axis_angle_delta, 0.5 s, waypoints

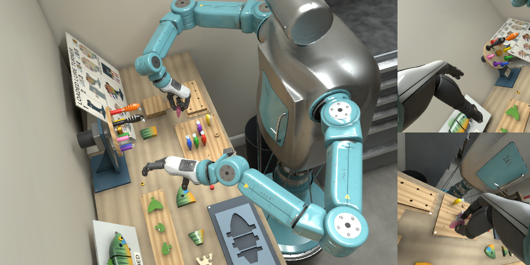R 415 -178 130, 15 0 -99, -90 42 -13, 5, tips 15 32 124, 16 58 125, 7 44 66. L 535 186 264, 45 -25 -86, -74 43 -51, 96, tips 15 12 123, 21 -106 124, 4 -106 125. Base. Camera 550 783 1182, -13 -61 -78, -95 29 -8

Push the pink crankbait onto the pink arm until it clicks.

right position: 3.8 3.7 5.0; rotation: 0.29 -0.76 -0.59 31.3; gripper: 0.0; thumb: 0.2 1.3 -0.4; index: 0.2 -1.4 -0.5; middle: 0.0 0.1 -0.3
left position: 0.0 0.0 0.0
